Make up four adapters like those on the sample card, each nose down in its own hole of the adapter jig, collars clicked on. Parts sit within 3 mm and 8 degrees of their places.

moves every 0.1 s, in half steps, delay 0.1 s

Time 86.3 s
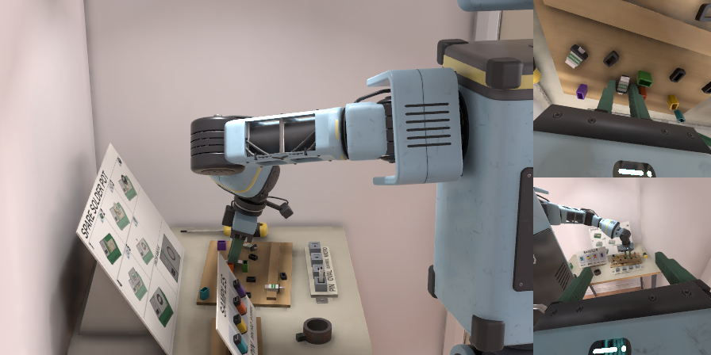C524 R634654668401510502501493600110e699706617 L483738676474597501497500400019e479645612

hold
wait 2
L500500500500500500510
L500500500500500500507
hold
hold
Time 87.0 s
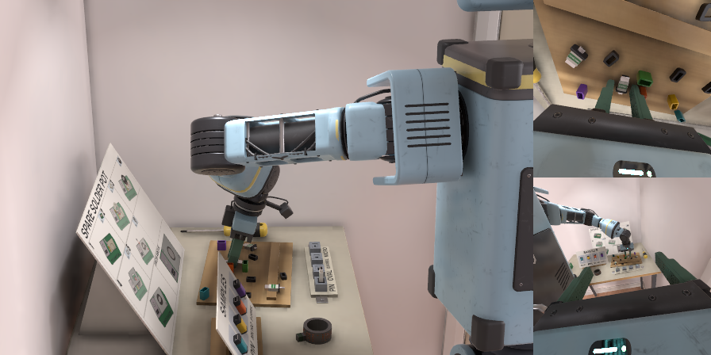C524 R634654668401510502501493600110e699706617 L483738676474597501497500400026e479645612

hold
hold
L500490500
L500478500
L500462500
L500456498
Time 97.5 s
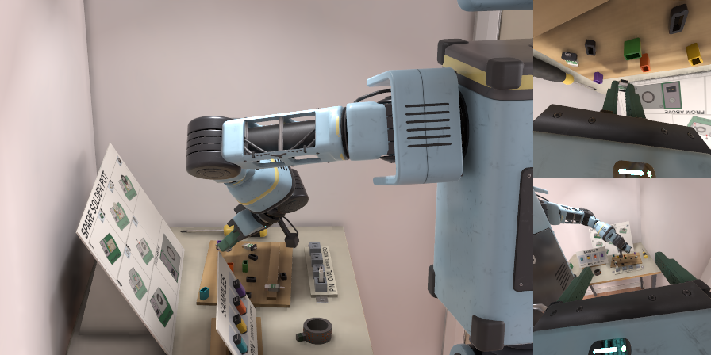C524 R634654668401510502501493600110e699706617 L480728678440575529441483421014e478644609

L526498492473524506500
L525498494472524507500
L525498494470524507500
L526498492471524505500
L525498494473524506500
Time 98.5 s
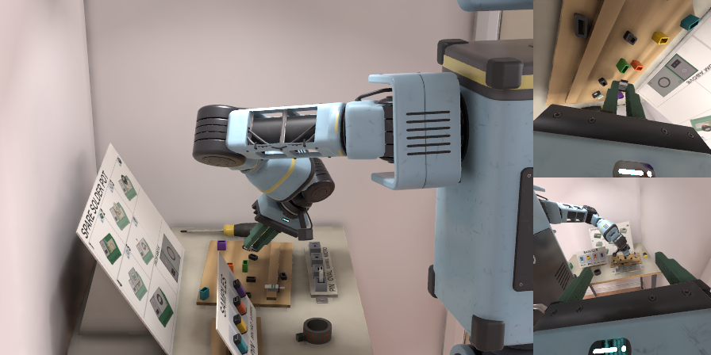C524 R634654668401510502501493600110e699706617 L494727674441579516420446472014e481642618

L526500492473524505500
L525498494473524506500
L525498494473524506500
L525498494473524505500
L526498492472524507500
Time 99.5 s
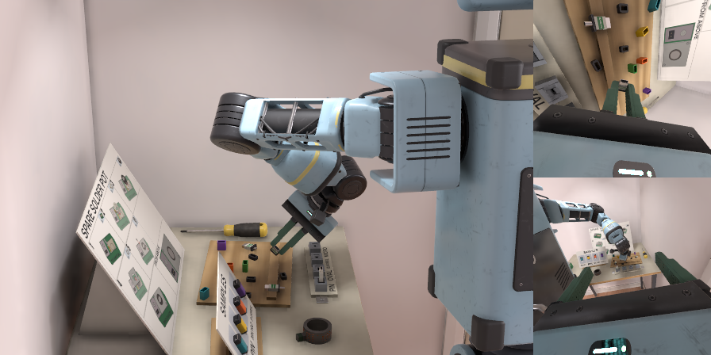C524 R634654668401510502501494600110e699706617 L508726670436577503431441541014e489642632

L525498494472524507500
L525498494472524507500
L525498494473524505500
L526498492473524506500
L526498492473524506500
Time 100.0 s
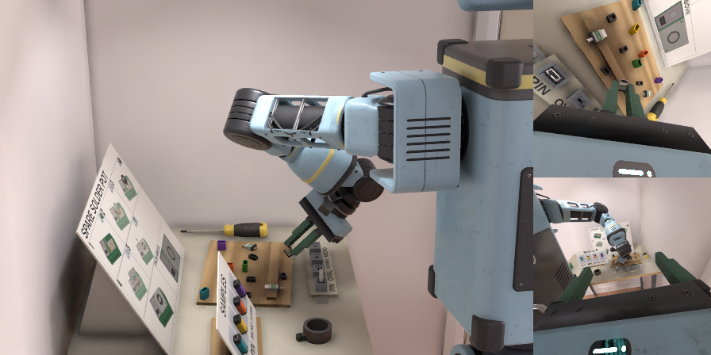C524 R634654668401510502501493600110e699706617 L515726668432573499447451570014e495642639

L526498492472524507500
L525498494472524507500e529498529
L525498494473524506500e530498527
L526498492473524506500e529500523
L526498492473524505500
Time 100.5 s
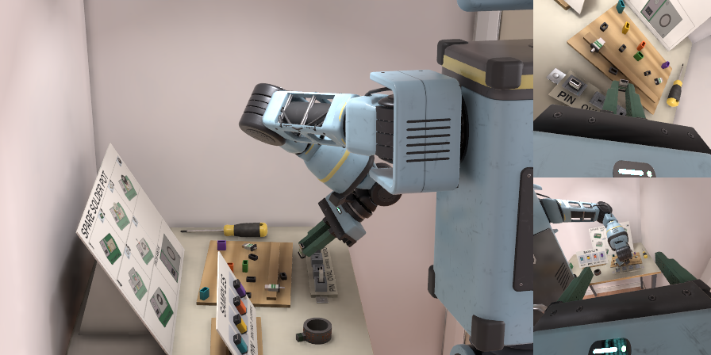C524 R634654668401510502501494600110e699707617 L521725666427568497469470590014e503642647

L526500492473524506500
L523502494473524505500
L521504495477520506500
L519506495481516505500
L513508496487512504500
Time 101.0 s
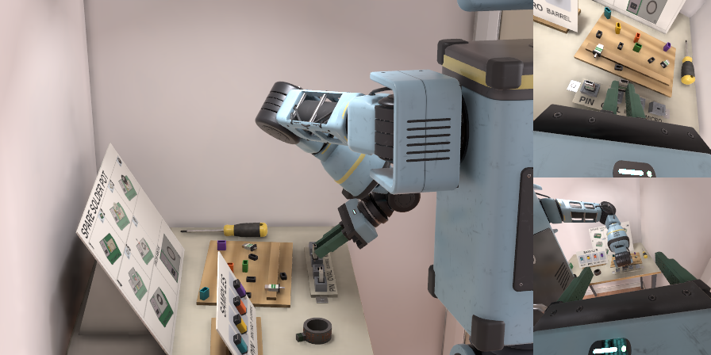C524 R634654668401510502501493600110e699706617 L528725665422563497491493599014e511644652

L507510497494508501500
hold
L500502500498500500500
hold
L500500502500500500500
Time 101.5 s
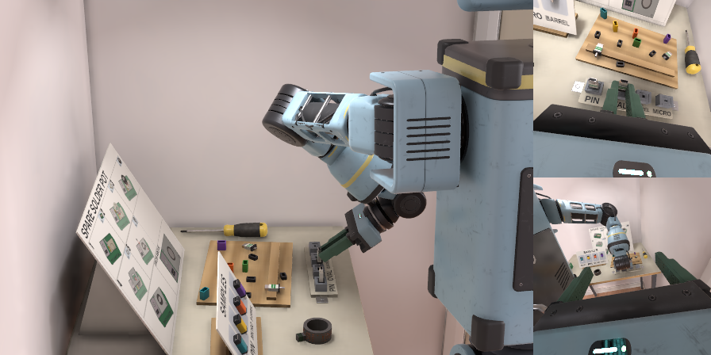C524 R634654668401510502501493600110e699706617 L530727664421562498497500600014e514645654

hold
L500500500
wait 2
L500508500502502502500
L500516500501502504500
L500514500
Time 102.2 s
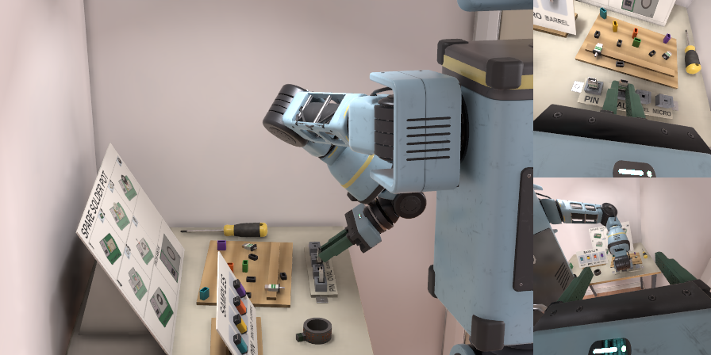C524 R634654668401510502501493600110e699706617 L530728664421561499498500600014e514646654

L500508500
L500504500
L500504500
L500506500
L500508500
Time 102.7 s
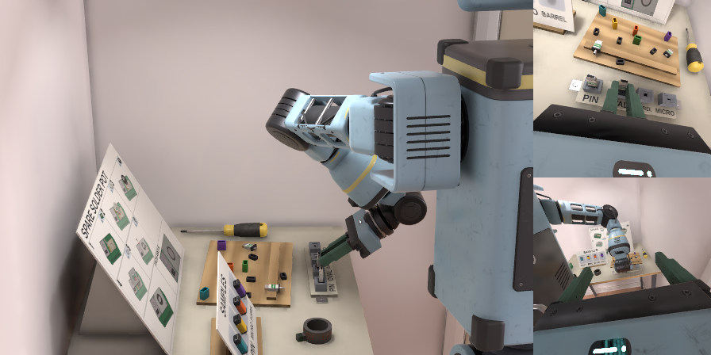C524 R634654668401510502501493600110e699706617 L530730664420560499498499600014e515648654

L500508500
L500506500
L500504500
hold
L500504500
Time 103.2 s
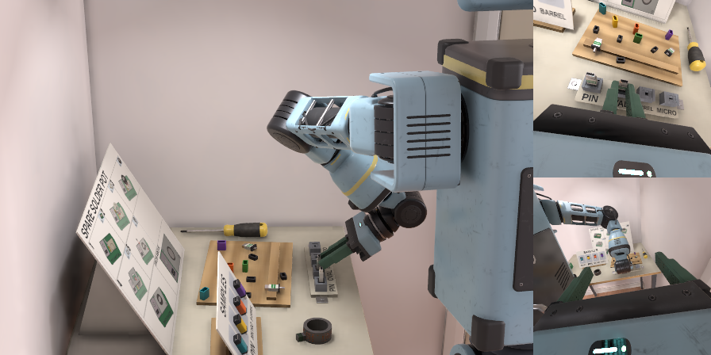C524 R634654668401510502501493600110e699706617 L530731664420560499498499600014e516649654

hold
hold
L500504500500500498513
hold
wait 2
L500494500
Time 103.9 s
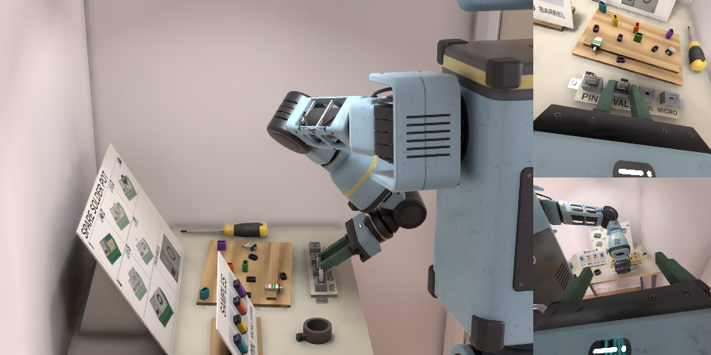C524 R634654668401510502501493600110e699706617 L530732664420560499498499600027e516649654

L500484500
L496474497499500496500
L493464495500500488500
L485466491500500478500e445452476
L480476486499502469500e431450462
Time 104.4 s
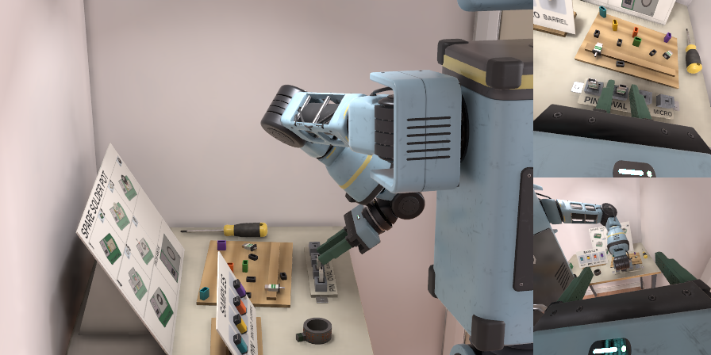C524 R634654668401510502501493600110e699706617 L529726664423564499498499600027e511644652

L478486484500502465500
L478494484500502464500
L478498484498502463500e426480422
L478500484498500463500e426494408
L476500486500500464500
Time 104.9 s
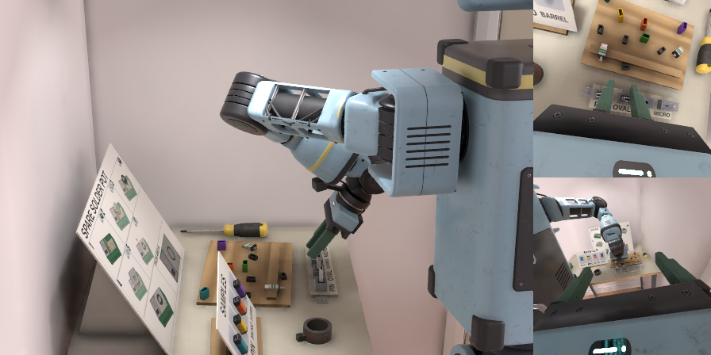C524 R634654668401510502501493600110e699706617 L523723659450587500500501600027e488634632

L476502486500502464500
L478500486500502464500
L478500484498500463500
L478500484498500463500
L476500484500502464500
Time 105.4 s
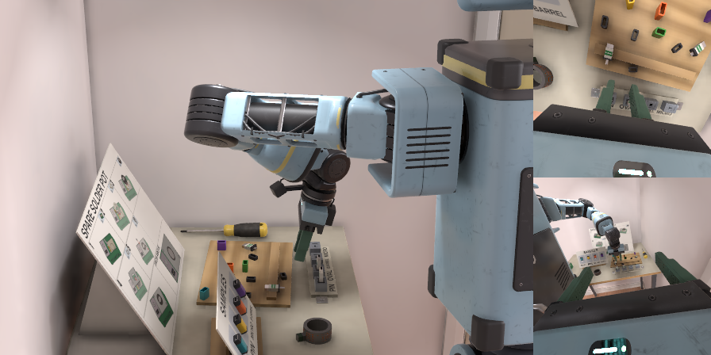C524 R634654668401510502501493600110e699706617 L517723655483599499501501600027e476631607

L476500484500502464500
L478500484500502464500
L478500486500500464500
L478502484498500463500
L478504484498502463500
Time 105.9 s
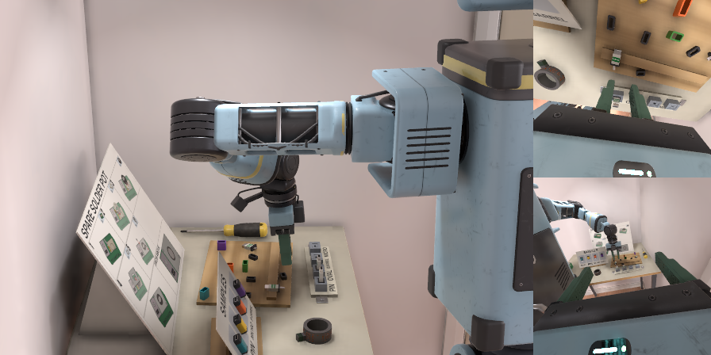C524 R634654668401510502501493600110e699706617 L511723651515599499503500600027e473631591

L478508484500502464500
L480514486500502465500
L482520487499502471500
L487524492499502480500
L495524495500500490500
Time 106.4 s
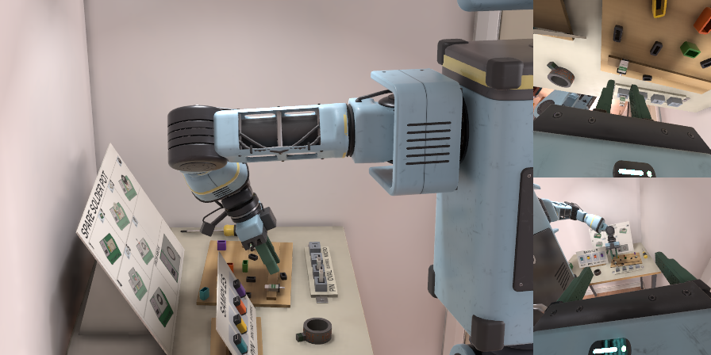C524 R634654668401510502501493600110e699706617 L505726647545589498504500600027e473632586

L498518498501500496500
L500508500
hold
hold
hold
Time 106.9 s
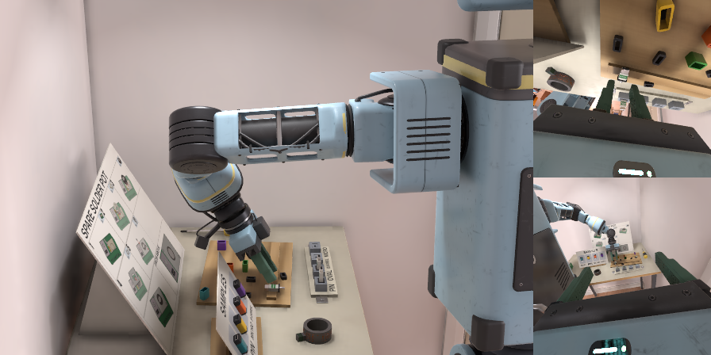C524 R634654668401510502501493600110e699706617 L505730647550587498504500600027e473633588

hold
L500508498
L500514498
L500520500
L498524502
L498522500500502502500
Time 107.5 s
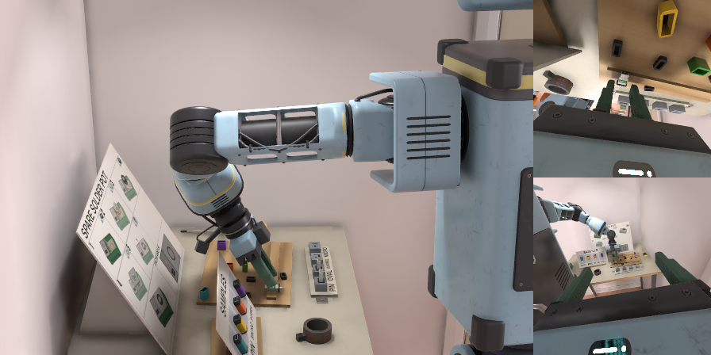C524 R634654668401510502501493600110e699706617 L505733647550587498505500600027e473634589

L500514500
L502508500
hold
hold
L498500500500500500480
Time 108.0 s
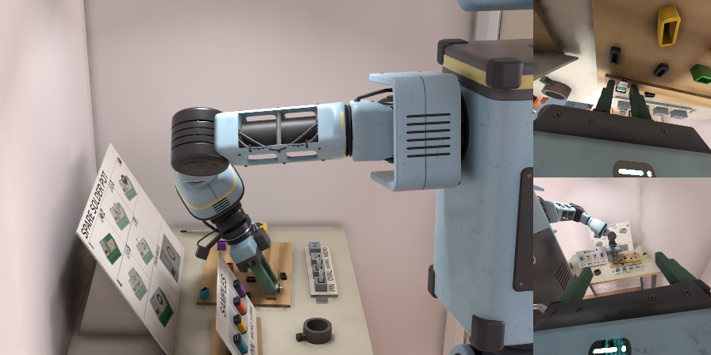C524 R634654668401510502501493600110e699706617 L505736647549587497505500600027e473635592

hold
hold
hold
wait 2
L500490500
L502480500
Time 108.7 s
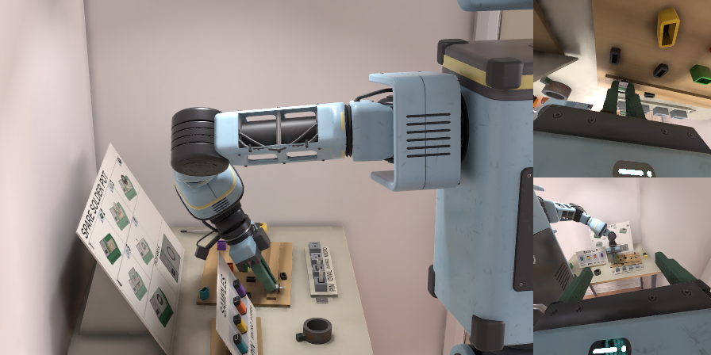C524 R634654668401510502501493600110e699706617 L505736647549587497505500600014e473635592

L507470505501500508500
L510468512501500518500
L515476519500498526500e499484504
L519486521499498532500e500488522
L520492526500500535500e503496533
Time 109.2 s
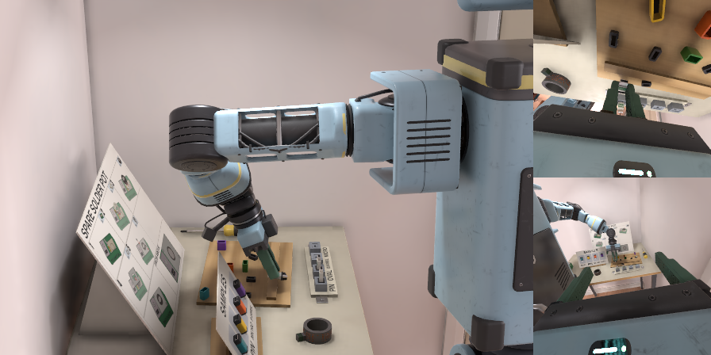C524 R634654668401510502501493600110e699706617 L507729649538592498505500600014e473632589

L520496524500500536500e504504535
L520496526502498537500
L520498526502498537500
L518498525500498535500
L518496525500498535500
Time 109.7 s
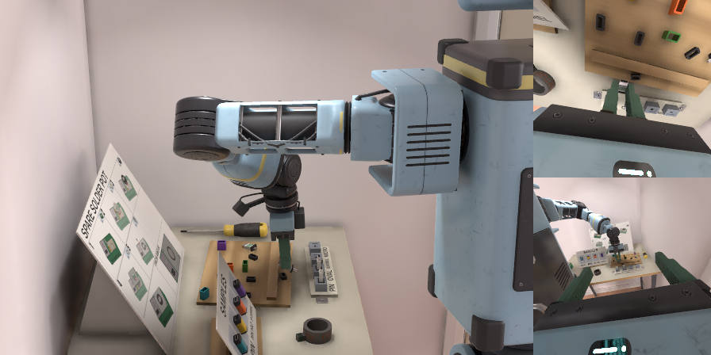C524 R634654668401510502501494600110e699706617 L513727656501600499503501600014e475632604

L520496524500498536500
L520498524500498536500
L520498526500498536500e538506586
L518496525500500536500e544506587
L518496523502500537500e549510581
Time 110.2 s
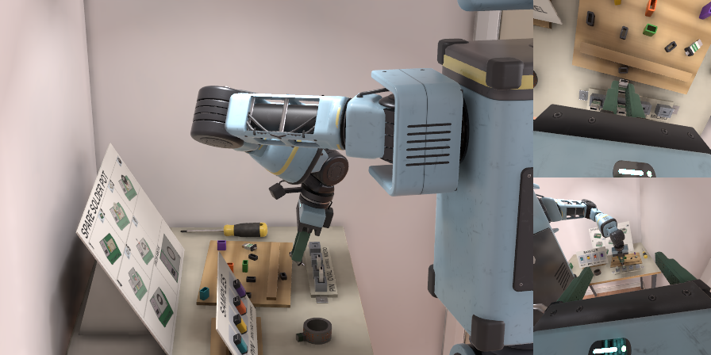C524 R634654668401510502501493600110e699706617 L518727663468595499501502600014e484634626

L521498522500498535500
L520496524500498535500
L520496524500500536500
L520496524500500536500
L520498524500498536500
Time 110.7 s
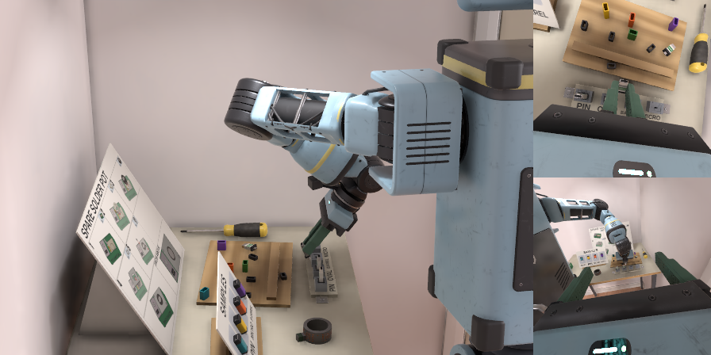C524 R634654668401510502501493600110e699706617 L523726669441580499500501600014e497638642

L520498524500498535500e580516556
L518500523500500535500e579516550
L516500523501500531500e567522536
L516506515502500525500e553526521
L509506510501500516500
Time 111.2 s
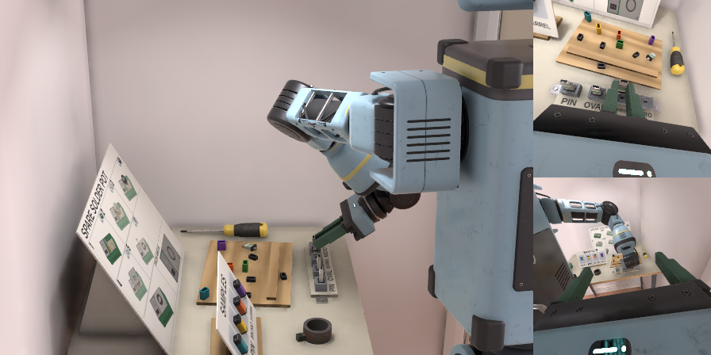C524 R634654668401510502501494600110e699707618 L528726676417555498498500600014e520646657

L503510505501500508500
L502508502
L502502502500500500500
L500500502
hold
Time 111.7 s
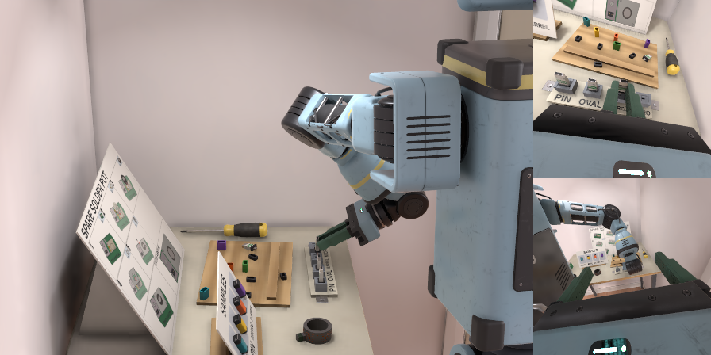C524 R634654668401510502501493600110e699706617 L529727677414550498498500600014e523648658

hold
hold
L500504500500500502500
L498508500
L498508500
L500506500
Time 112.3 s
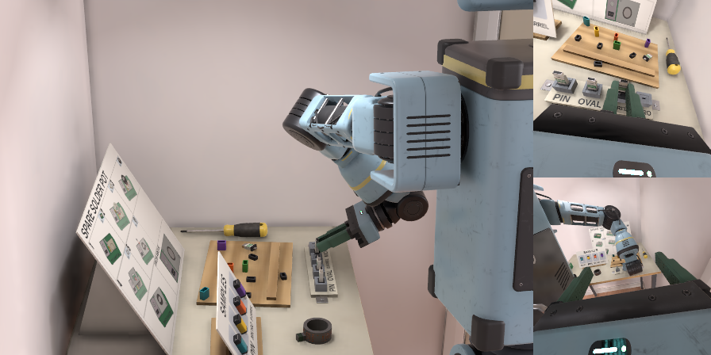C524 R634654668401510502501493600110e699706617 L529728677413550498498500600014e524649658

L500506500
L500506500
L500508500
L500512500
L500512500
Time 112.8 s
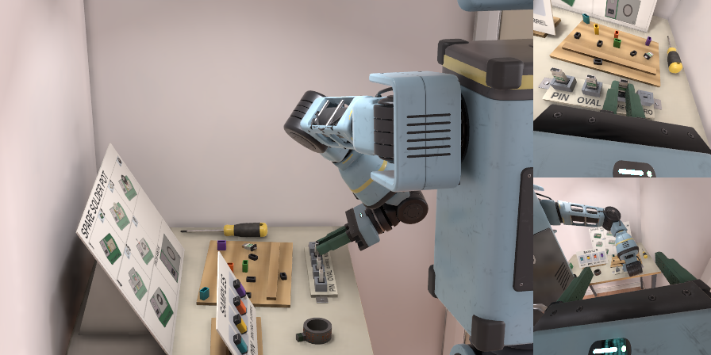C524 R634654668401510502501493600110e699706617 L529730677413550498498500600014e524650658

L498510500
hold
hold
hold
L498506500500498498513
hold
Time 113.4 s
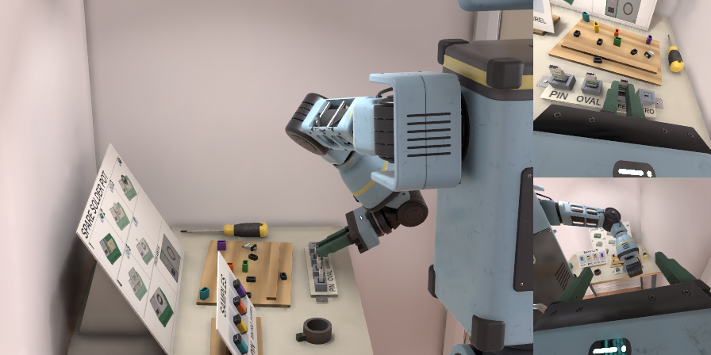C524 R634654668401510502501493600110e699706617 L529731677413549498498500600014e525651657

hold
hold
L502496500
L502490500
L498480500500502500500
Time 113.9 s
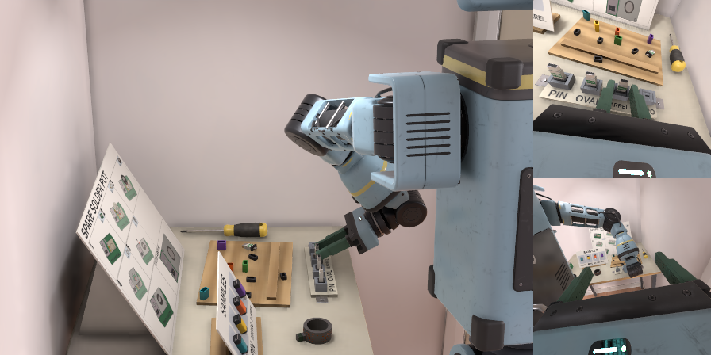C524 R634654668401510502501493600110e699706617 L529732677413550498497500600027e525651657

L491474503497504491500
L485472508495506483500
L478480512492510476500
L471494513491512472500
L469500513489512470500
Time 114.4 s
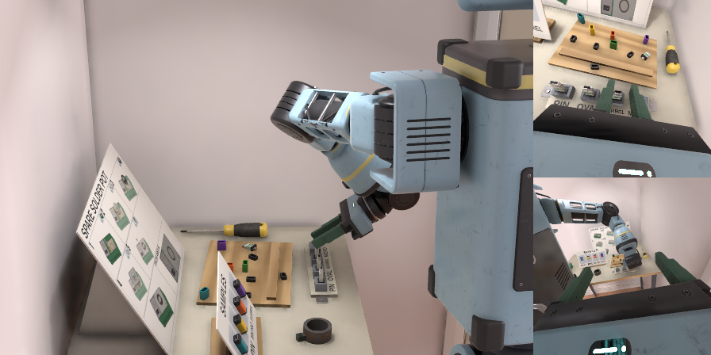C524 R634654668401510502501493600110e699706617 L526726679420559500503503600027e516643655

L469500513489512468500
L471500513489514468500
L471500513489514468500
L471500513491512468500e444490450
L469500513491512468500e448496449
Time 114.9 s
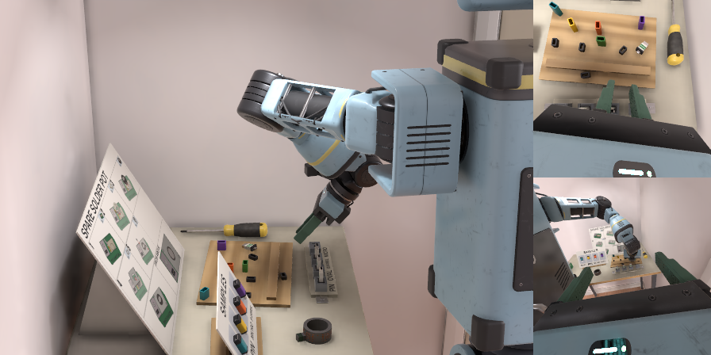C524 R634654668401510502501493600110e699706617 L518726682441581502517511598027e500635646

L467502513489514468500
L469500515489514468500
L471500515491512470500
L471500513491512470500
L471500513489514468500
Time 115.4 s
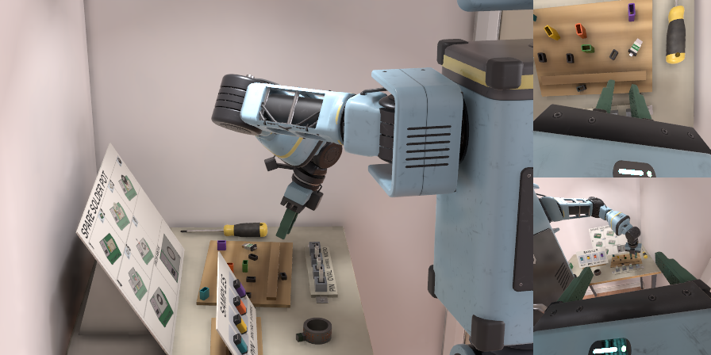C524 R634654668401510502501493600110e699706617 L509726686467594499533513594027e489633634

L469500513489514468500
L469500513491512468500
L469500513491512468503
L469502513489514468500
L471502513489514470500
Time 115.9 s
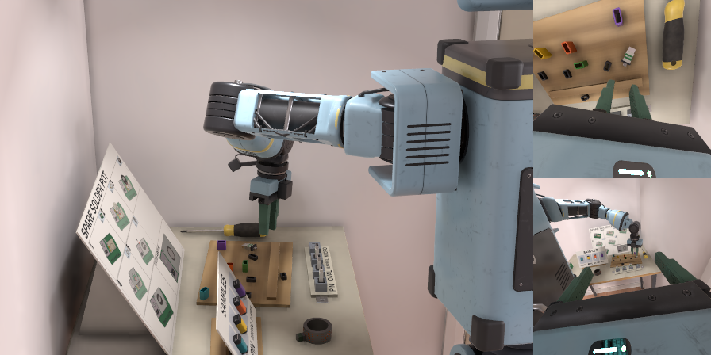C524 R634654668401510502501493600110e699706617 L500726690500600491548508587030e486636629

L471504513491514470500
L471508513491514470500
L476516512493512472500
L482520509493508479500
L489522504496506487500
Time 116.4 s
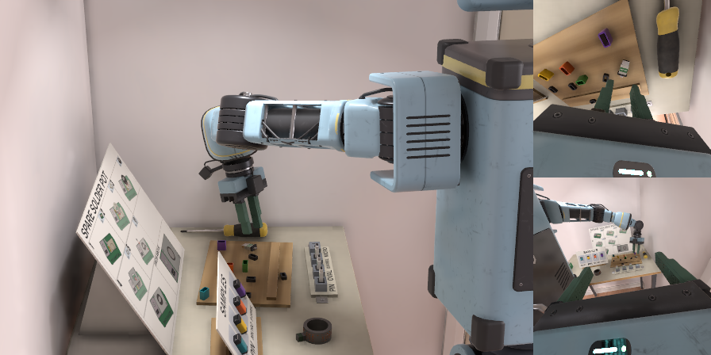C524 R634654668401510502501493600110e699706617 L493728694523595481559501581030e491643635

L494520501
L496512501
L498504502500500500500
L500502500
hold
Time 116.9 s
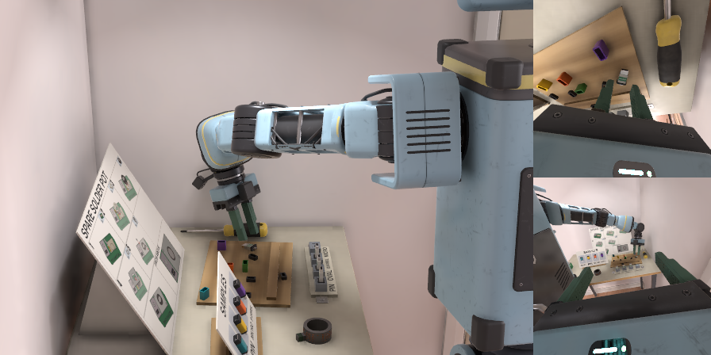C524 R634654668401510502501493600110e699706617 L492732694529593479561499579030e497648639

hold
hold
L498506500500500502500
L498512500501500504500
L500520500
L500524500
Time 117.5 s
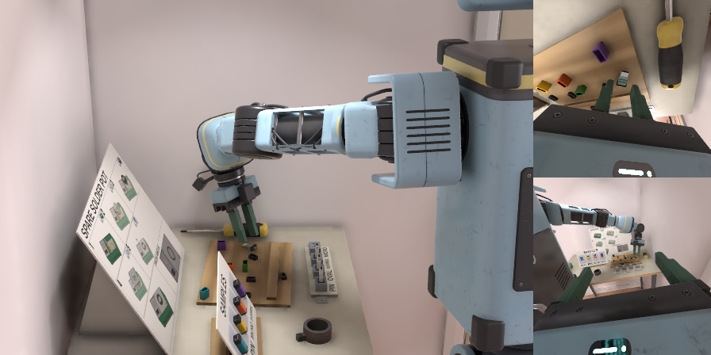C524 R634654668401510502501493600110e699706617 L492733694527594479561500579030e497649639

L500524500
L500516500
L500508502
hold
hold
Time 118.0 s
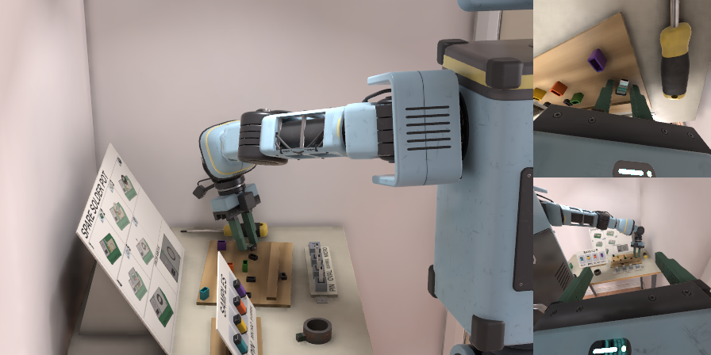C524 R634654668401510502501493600110e699706617 L491738694527594479561500579030e500652640

hold
L500500500500500500478
hold
hold
hold
hold
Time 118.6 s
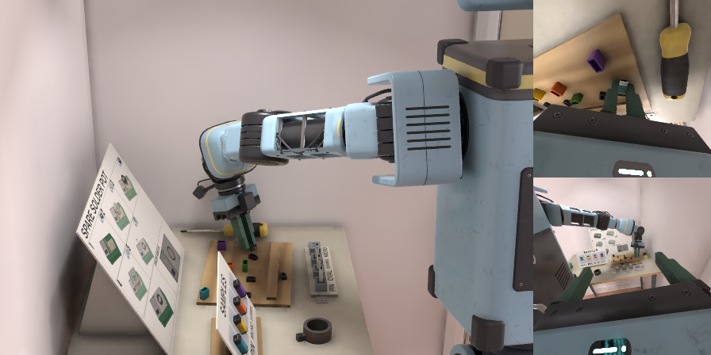C524 R634654668401510502501493600110e699706617 L492738694527594479561500579014e500652640

hold
L500490500
L502478500e483476493
L506466499503496509500e465456480
L513460498505494517500e453446468
L519464497508492526500
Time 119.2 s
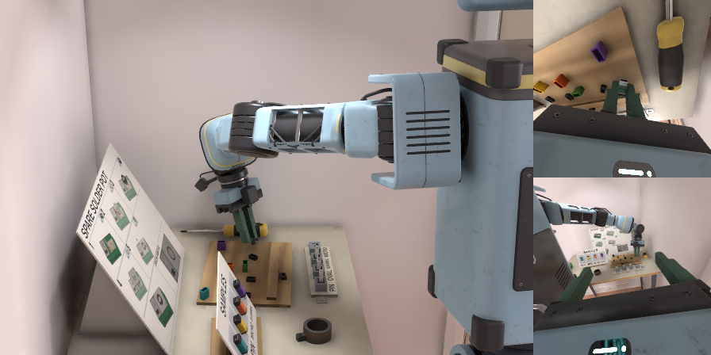C524 R634654668401510502501493600110e699706617 L493732695523595481560501580014e496647638

L525482494509490530500
L527488498511490532500
L527492498511490532500
L527496498511490532500
L527498496510488534500
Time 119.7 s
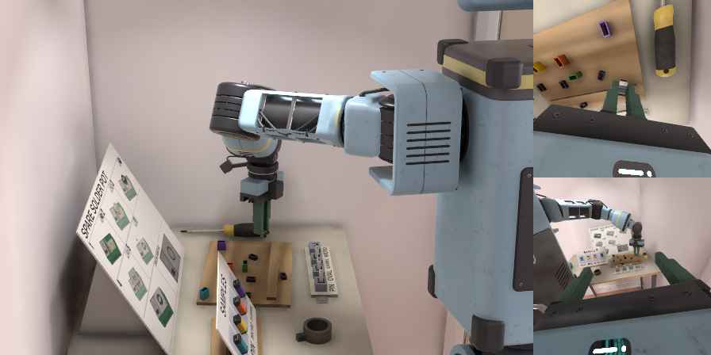C524 R634654668401510502501493600110e699706617 L499728694495600492551509586014e488636632

L527498496510488534500
L527496496510490534500
L527496498510490534500e525490533
L529498499510488534500e532494538
L527498496510488534500
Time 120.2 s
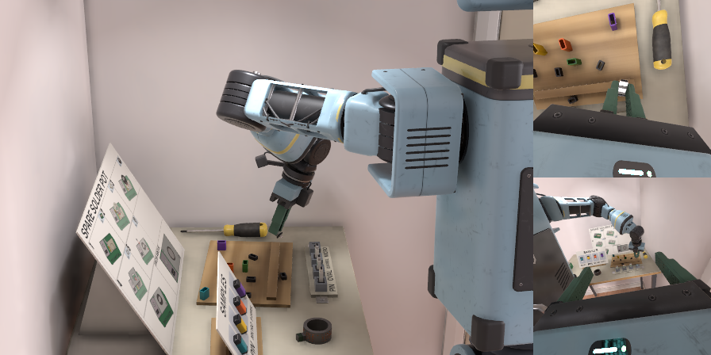C524 R634654668401510502501493600110e699706617 L507727693464593500538515591014e492633637

L527498496512490535500
L527500496510490534500e539526533
L527498496510488534500e541536531
L527498496510488534500
L527498496510490534500
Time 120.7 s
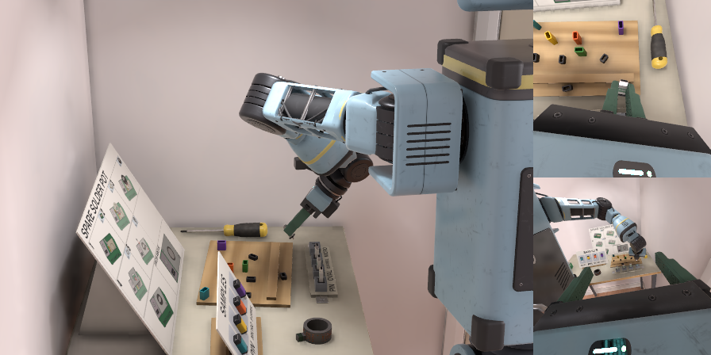C524 R634654668401510502501493600110e699706617 L514727692436577504523514596014e502637647

L527498496510490534500
L527498496512490535500
L527498496510490534500
L527498496510488534500
L525500496510488534500e573530525
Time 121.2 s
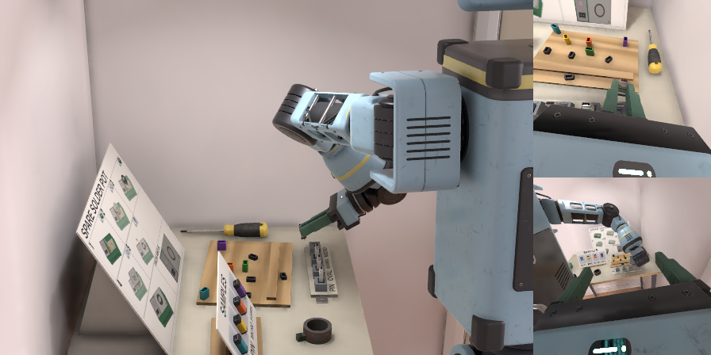C524 R634654668401510502501493600110e699706617 L522726691414552503509509599014e518646656

L525500496511490532500e574530519
L525502498509492528500
L519504497508494524500
L513510498505496517500
L506510499503498509500
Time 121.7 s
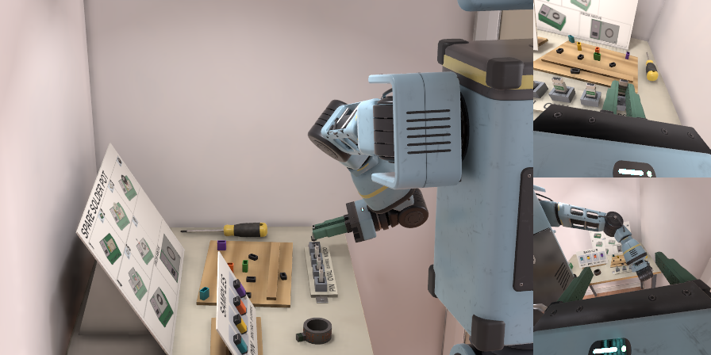C524 R634654668401510502501494600110e699706617 L528727690403526499499501600014e538657660

L502506500501498504500
L500502500
hold
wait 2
L500504500
L500508500500502498500
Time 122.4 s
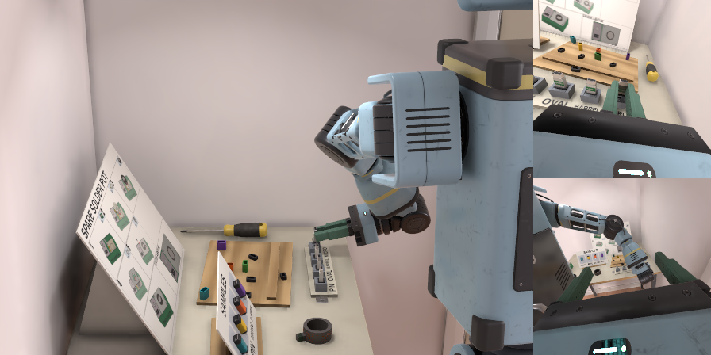C524 R634654668401510502501493600110e699706617 L528728690403524498498500600014e540658659

L500508500
L500506500
L500504500
L500504500
L500506500
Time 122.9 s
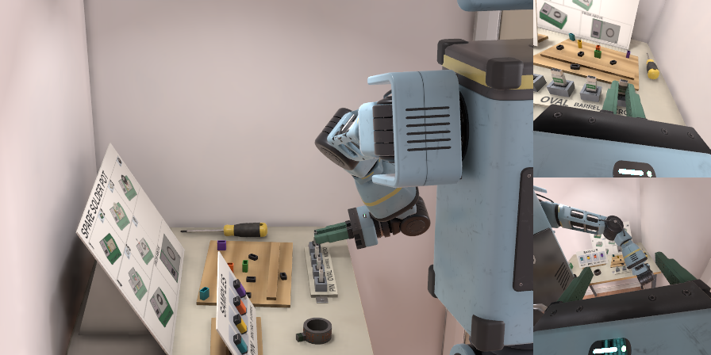C524 R634654668401510502501493600110e699706617 L528730690403525499499500600014e540659659

L500508500
L500506500
L500504500
L500504500
hold
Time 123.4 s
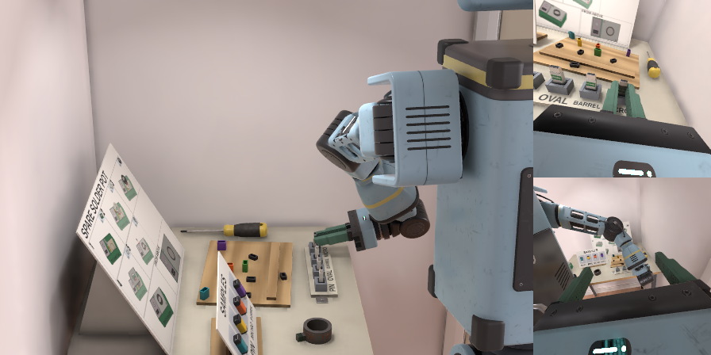C524 R634654668401510502501493600110e699706617 L528731690403525499499500600014e541660659

hold
L500504500500500500513
hold
hold
hold
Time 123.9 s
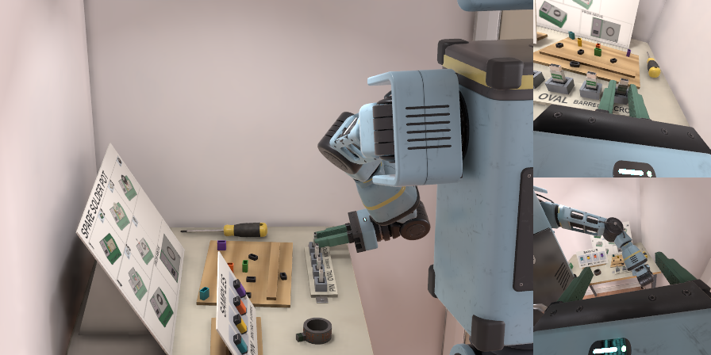C524 R634654668401510502501494600110e699706617 L528732690403524499499500600027e541661658

L500494500
L500486500
L496474497500496498500
L491462492505490497500
L482462487509482493500e468462509
